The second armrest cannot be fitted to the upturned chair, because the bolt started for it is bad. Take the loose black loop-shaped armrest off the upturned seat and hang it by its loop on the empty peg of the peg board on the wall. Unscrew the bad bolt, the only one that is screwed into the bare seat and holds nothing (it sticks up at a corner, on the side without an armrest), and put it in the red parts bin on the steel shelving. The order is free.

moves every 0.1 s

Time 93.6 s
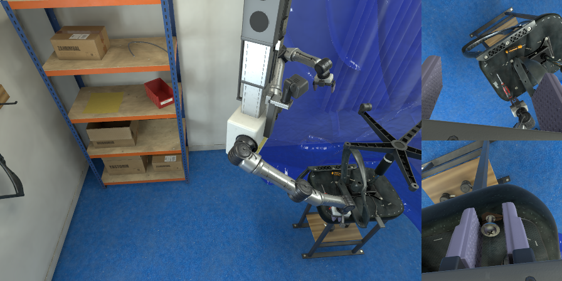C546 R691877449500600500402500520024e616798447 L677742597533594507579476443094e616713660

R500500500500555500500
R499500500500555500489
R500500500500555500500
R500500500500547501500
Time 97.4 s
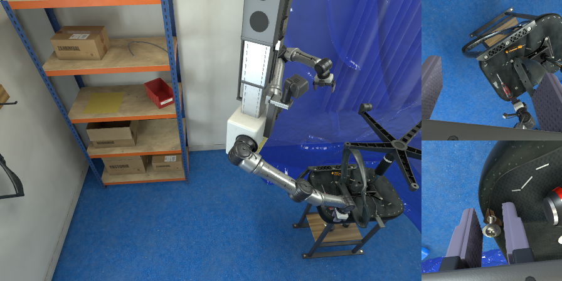C546 R691877449500600500510500600024e617797447 L677742597533594507579476443094e616713660

R500500500500524500500
R500500500500547500500
R500500500500554500500
R500500500500555500500
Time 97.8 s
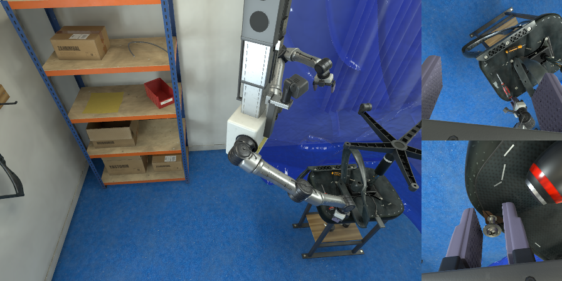C546 R691877449500600500560500580024e617797447 L677742597533594507579476443094e616713660

R500500500500555500500
R500500500500555500500
R500500500500555500500
R499500500500555500500
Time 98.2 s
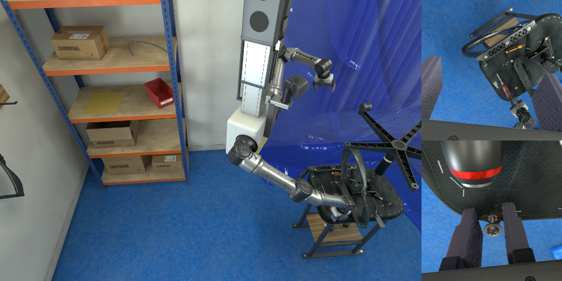C546 R691877449500600500600500509024e617797447 L677742597533594507579476443094e616713660

R499500500500555500500
R500500499500555500500
R501500500500555500500
R500500501500555500500
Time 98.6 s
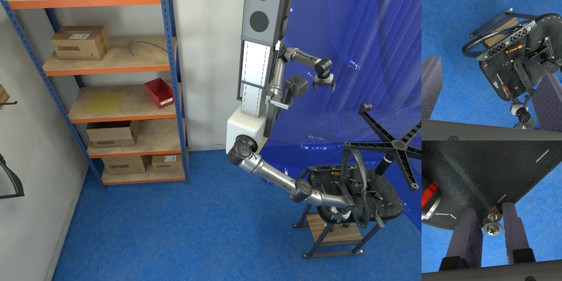C546 R691877449500600500573500432024e617797447 L677742597533594507579476443094e616713660

R500500500500555500500
R500500499500555500500
R500500500500555500500
R500500500500555500500
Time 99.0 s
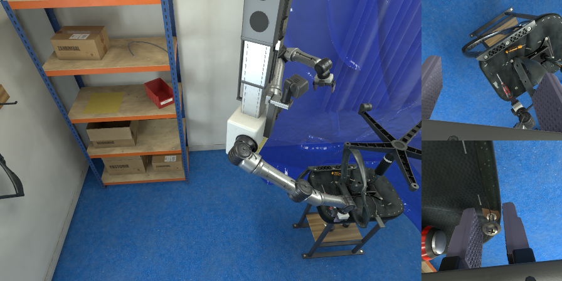C546 R691877449500600500499500400024e616798447 L677742597533594507579476443094e616713660

R500500500500555500500
R500500500500555500500
R500500500500555500500
R499500500500555500500
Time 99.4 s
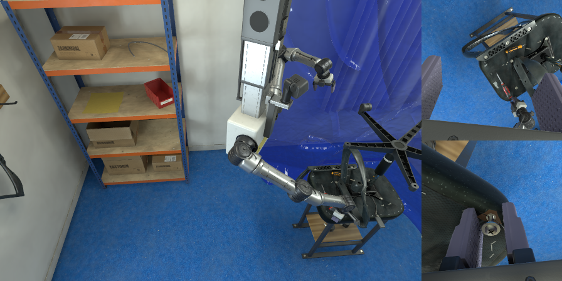C546 R691877449500600500425500433024e616798447 L677742597533594507579476443094e616713660

R499500500500555500500
R500500500500555500500
R500500501500555500500
R500500501500555500500
